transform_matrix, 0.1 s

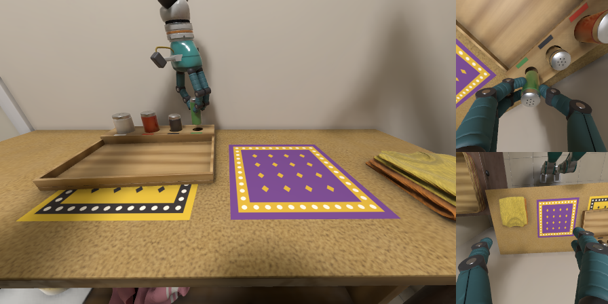R 411 -284 1225, 0 0 -100, 0 100 0, 126, tips 0 -75 146, 12 74 147, -12 74 147. L 638 93 953, 10 -8 -99, 64 76 1, 19, tips 0 19 145, 12 -17 146, -12 -18 146. Base. Head 0 29. Camera 198 0 1043, 88 0 -48, 0 -100 0
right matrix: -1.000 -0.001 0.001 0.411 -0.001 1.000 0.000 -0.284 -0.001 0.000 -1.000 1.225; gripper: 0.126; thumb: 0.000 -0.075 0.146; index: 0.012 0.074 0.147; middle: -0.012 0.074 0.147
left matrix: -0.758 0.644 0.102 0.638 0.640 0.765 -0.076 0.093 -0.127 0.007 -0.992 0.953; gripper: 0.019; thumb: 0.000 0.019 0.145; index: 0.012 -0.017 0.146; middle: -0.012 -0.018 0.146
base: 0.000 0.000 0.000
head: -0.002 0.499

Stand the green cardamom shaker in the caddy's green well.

right matrix: -1.000 0.000 0.001 0.411 0.000 1.000 0.000 -0.284 -0.001 0.000 -1.000 1.225
left matrix: -0.759 0.644 0.093 0.639 0.639 0.765 -0.085 0.093 -0.126 -0.005 -0.992 0.948; gripper: 0.004; thumb: 0.000 -0.004 0.134; index: 0.012 0.002 0.138; middle: -0.012 0.001 0.139
head: -0.002 0.497
